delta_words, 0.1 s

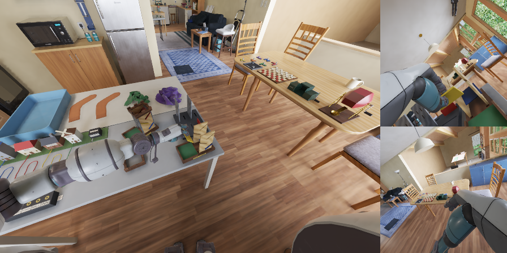R 570 124 256, -37 61 70, 90 5 43, 119, tips 21 -14 152, 30 130 154, 6 130 155. L -30 582 456, 51 72 48, -69 67 -28, 0, tips 21 -47 153, 29 -67 154, 6 -68 154. Base. Head -4 48. Camera 732, 0 75 67, 100 0 0

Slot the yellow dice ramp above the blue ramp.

R right 1 away 1 tipaway 0 L right 9 up 7 near 17 tipaway 3 ccw 1 tipright 8t502484495i500511496m500505498 B500500500
